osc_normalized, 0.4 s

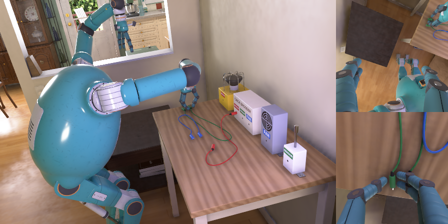R 564 -7 18, 1 3 -100, -100 8 -1, 20, tips 0 -19 145, 12 18 146, -12 18 146. L 357 256 356, 0 0 -100, 0 -100 0, 126, tips 0 75 145, 12 -74 147, -12 -74 147. Base. Camera -169 -1236 665, 39 82 -42, 86 -49 -13

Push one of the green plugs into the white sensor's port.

[0.000, 0.007, -0.042, 0.015, 0.013, -0.014, 0.82, 0.000, 0.028, -0.001, 0.000, -0.035, 0.001, 0.000, -0.028, -0.001, 0.000, 0.000, 0.000, 0.000, 0.000, 0.000, -1.00, 0.000, 0.000, 0.000, 0.000, 0.000, 0.000, 0.000, 0.000, 0.000, 0.000, 0.000, 0.000]
